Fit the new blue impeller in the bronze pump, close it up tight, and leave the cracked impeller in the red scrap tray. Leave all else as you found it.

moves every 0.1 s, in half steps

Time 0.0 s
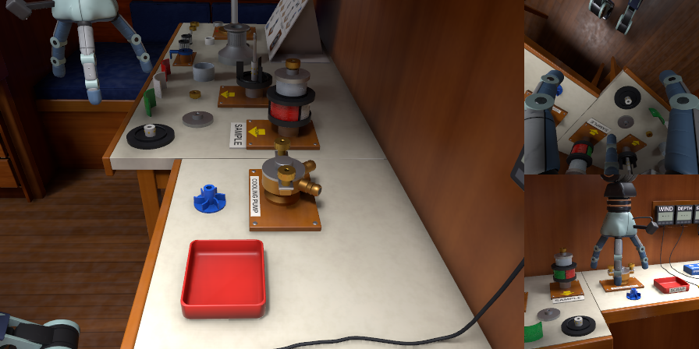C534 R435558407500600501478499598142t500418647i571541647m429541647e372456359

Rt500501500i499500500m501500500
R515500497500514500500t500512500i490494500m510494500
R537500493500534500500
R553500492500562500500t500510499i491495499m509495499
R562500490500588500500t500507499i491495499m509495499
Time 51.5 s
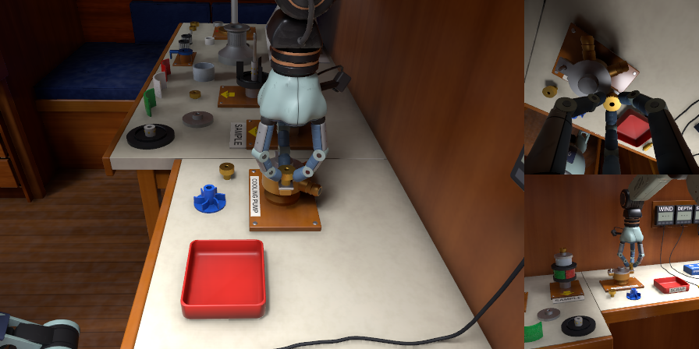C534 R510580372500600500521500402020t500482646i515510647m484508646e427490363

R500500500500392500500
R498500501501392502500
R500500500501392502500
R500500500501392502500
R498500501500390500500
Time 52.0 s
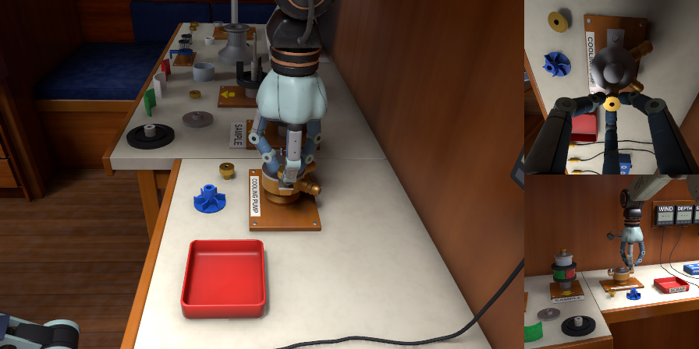C534 R510580372500600500594500467020t500483646i515510647m484508646e427490363

R500500503500392500500
R500500503501392502500m516493491
R498500501501392502500
R498500501500392500500
R498500501500392500500
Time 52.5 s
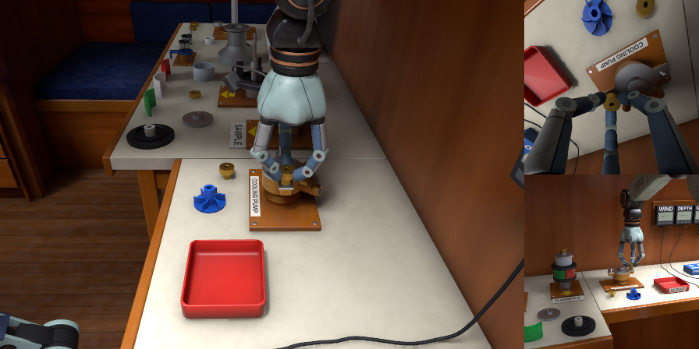C534 R510580372500600500583500556020t500483646i515510647m484508646e427489363

R498500501501392502500
R498500501501392502500m518494491
R498498501500392500500
R498498501500392500500
R498500501500392500500
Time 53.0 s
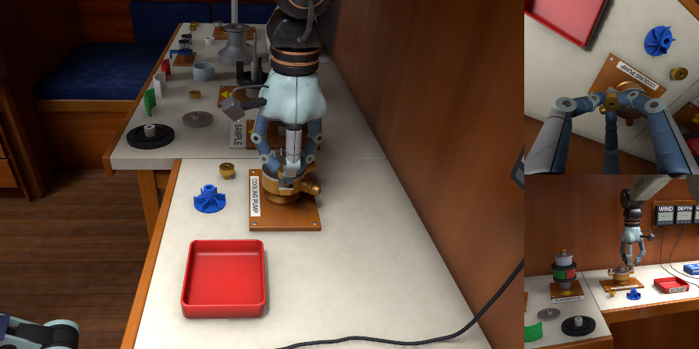C534 R510580372500600500495500600020t500482646i515510647m484508646e427489363

R498500501501394502500
R498498501501392502500
R498498501500392500500
R498498501500394500500
R498500501500400500500
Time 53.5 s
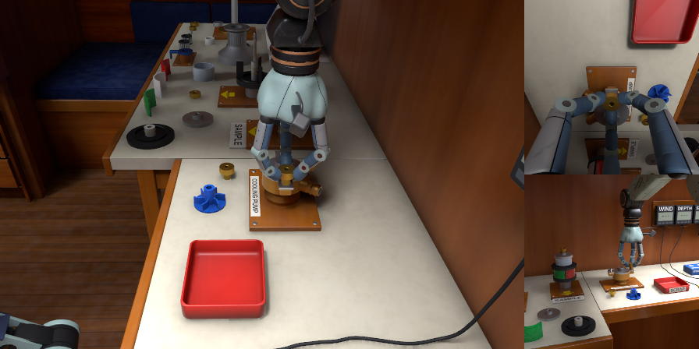C534 R510580372500600500407500538019t500482646i515510647m485508646e427490363

R498500501500438500500
R497498500500478500500
Rt499513494m516494492
hold
Rt499510496i487492493m512496495
Rt500504499i495497498m504499499
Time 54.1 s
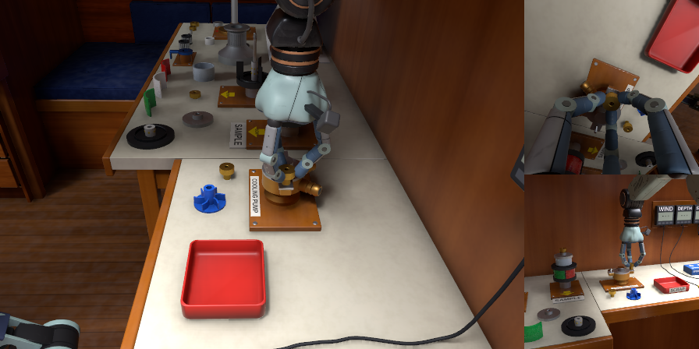C534 R510579372500600500401500510020t500482647i515509647m485508646e427489363

R498498501500510500500t500499500i501500500m499501500
R500498500500550500500t500497500i503502500m498502500
R500500500500590500500t500496499i503502499m497502499
R500500500500606500500
R500500500500608500500i501501500
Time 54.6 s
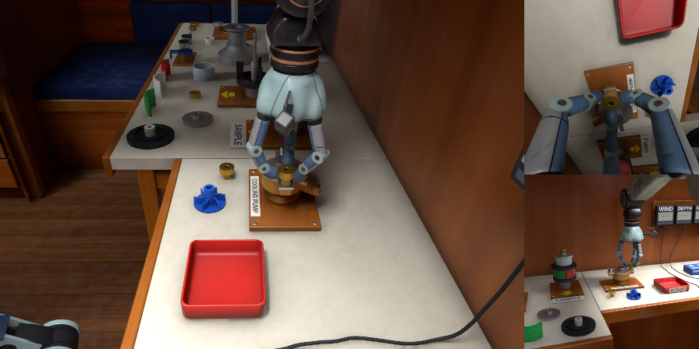C534 R510579372500600500429500570028t500477646i519511646m482510646e427489363

R500500500500608500500i501501500m498501500
R500500500500608500500m498501501
R500500500498612501500i501500500
R500500500498612501500
R500500500499610498500
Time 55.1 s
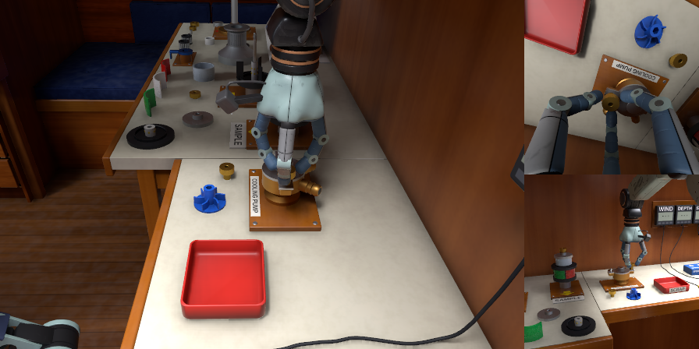C534 R510579372499600500514500599030t500477646i520512646m480512647e427490363

R500500500499610498500
R500500500500608500500
R500500500500608500500
R500500500500610500500
R500500500500610500500
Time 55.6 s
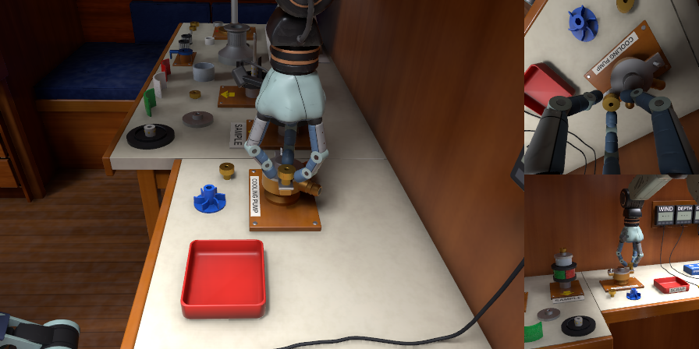C534 R510579372500600500593500537031t500477646i520512646m480512647e427489363

R499500498500610500500
R500500500500610500500
R500500500498610501500
R500500500498610501500
R500500500499608498500
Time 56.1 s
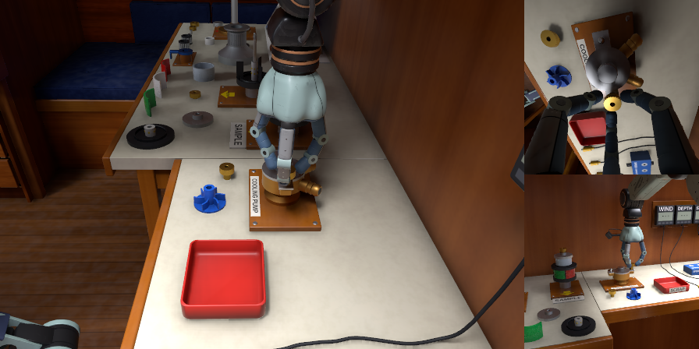C534 R510579372499600500579501438031t500477646i520512646m480512647e427490363

R500500500499610498500
R500500500499610498500
R500500500500610500500
R500500500500610500500
R500500500499610498500
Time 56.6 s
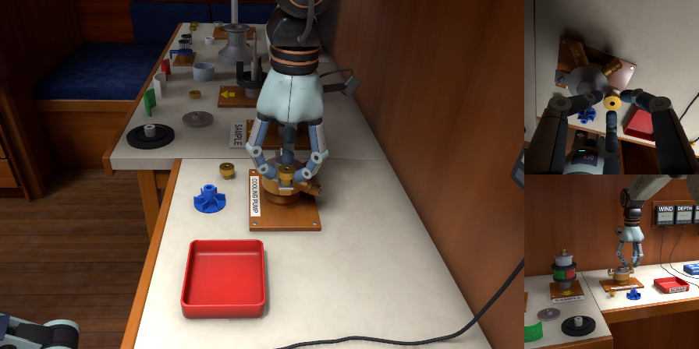C534 R510579372500600500475500403031t500477646i520512646m480512647e427489363

R500500500499610498500
R500500500500608500500
R500500500500610500500
R500500500498604501500
R500500500498564501500
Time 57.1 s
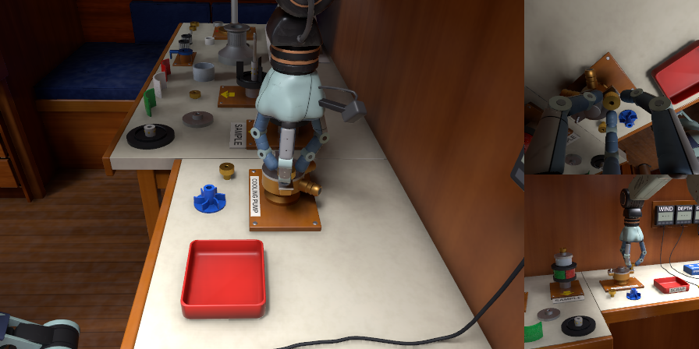C534 R510579372500600500406500466031t500477646i520511646m480512647e427489363

R500500500500522500500
hold
hold
Rt500504500i496498500m504498500
R500502500
R500502500500498500500i496498500m505498500
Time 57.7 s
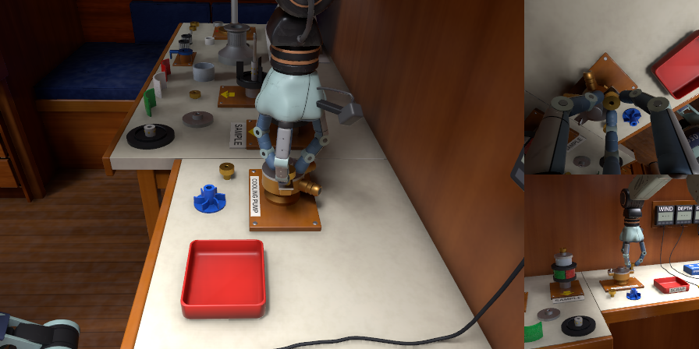C534 R510579372500600500405500469025t500479646i518510647m482510647e427489363

R500502500500496500500i496498500m505497500
R500502500500488500500t500499500i501500500m504497500
R500502500500474500500t500501500i497498499m503498499
R502502499500442500500t500507497i491494495m508496495
R502500499500410500500t500510496i487492493m512495493
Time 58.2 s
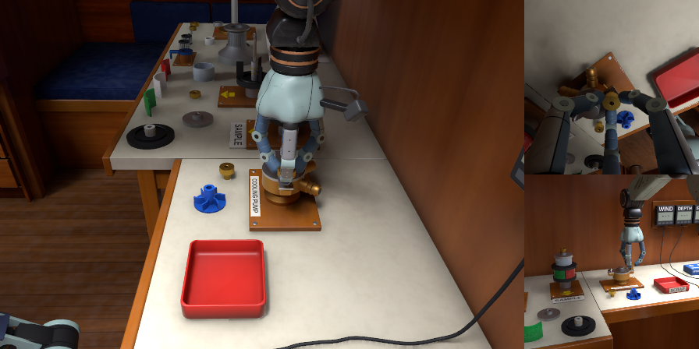C534 R510580372500600500416500447022t500480646i516510647m484508647e427490363

R503500500500396500500i488491493m513495493
R501500502500394500500t500510496i487491493m514494493
R500498500501392502500t500510496i486489492m516493492
R500498500501392502500t500511495i485489491m516492491
R501500502503390500500
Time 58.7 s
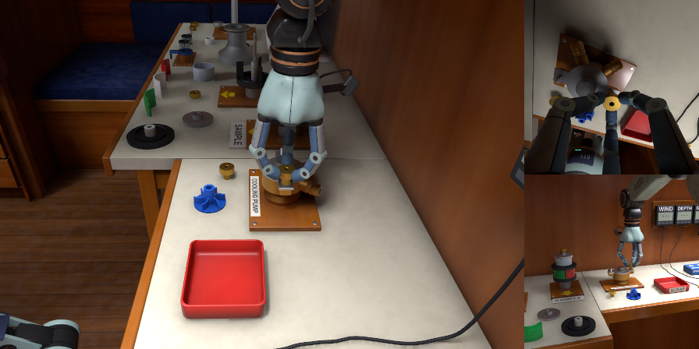C534 R510580372500600500490500400020t500482646i516510646m485508646e427490363

R501500502502392499500
R501498502500394500500
R501498502500390500500
R501500502501390502500
R500498503501392502500
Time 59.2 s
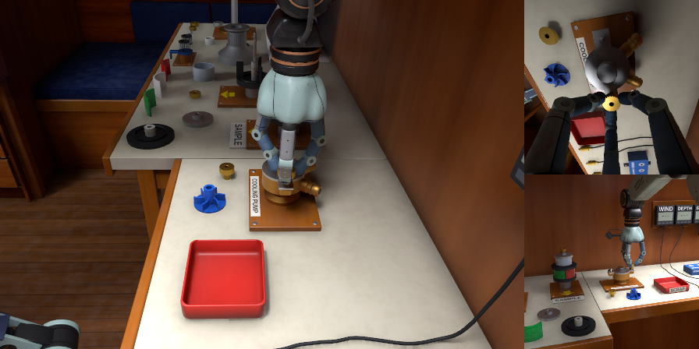C534 R510580372500600500586500449020t500482646i515510646m485508646e427490363

R500498503501392502500i486488492m517493491
R500498503500392500500
R500498503502392499500
R498498501501392502500
R498500501501392502500
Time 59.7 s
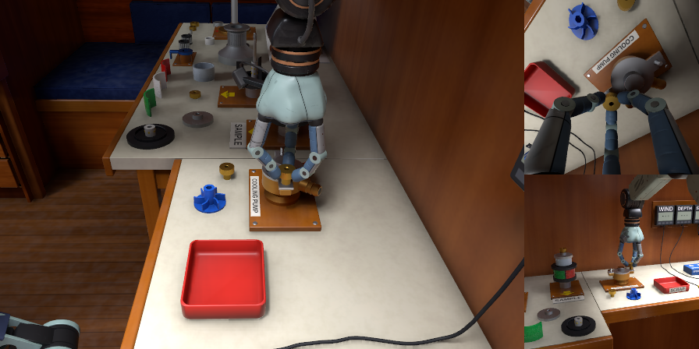C534 R510579372500600500588500547020t500482646i516509646m485508646e427490363

R498500501500390500500
R498498501500392500500
R498498501501392502500
R498498501501392502500
R498498501500394500500
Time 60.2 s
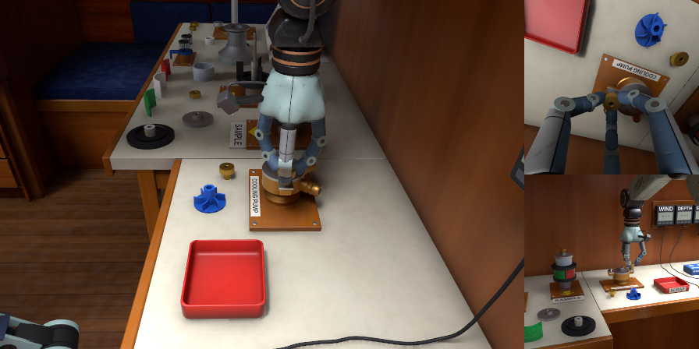C534 R510579372500600500515500599020t500482646i516509646m485508646e427490363

R498498501500390500500
R497498500500392500500
R499498498500392500500
R499498498500392500500
R499498498500392500500
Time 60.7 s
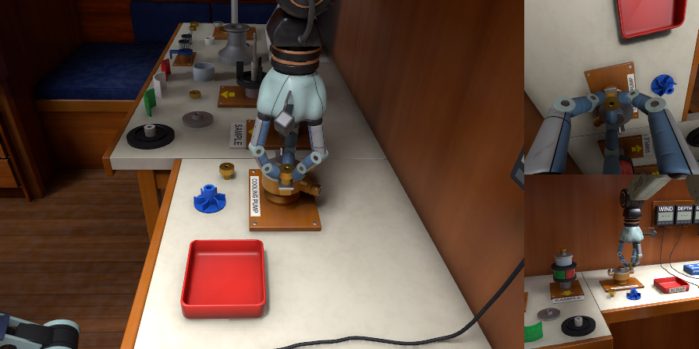C534 R510579372500600500417500555020t500481646i516509646m486508646e427490363

R499498498500400500500
R500498500500438500500
R500500500500478500500
Rt500509496i487491493m514495493
Rt500507497i489492494m511496495
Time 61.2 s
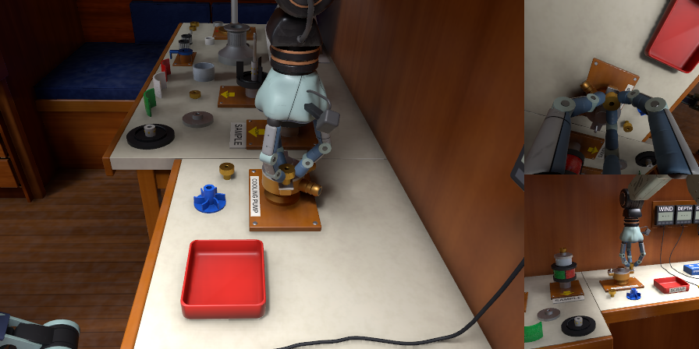C534 R510579372500600500401500510020t500481646i516509646m486509646e427489364

Rt500506498i492494496m508497496
R502498499t500502499i497498499m503499499
R502498499500510500500t500499500i501500500m499500500
R499498498500548500500t500497500i502501500m498501500
R499498498500588500500t500497500i502501500m498501500
